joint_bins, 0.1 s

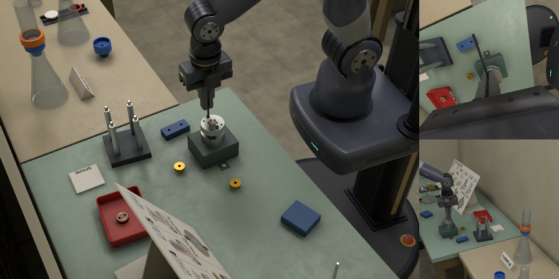R joints 3 19 103 0 58 81, 421 -19 144, 0 0 -100, -100 -10 0, 3. Torso joints 420. Base. Camera 741 886 1009, -24 -66 -72, -93 36 -2

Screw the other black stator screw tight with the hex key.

127 128 127 128 128 85 0 128 128 128 128
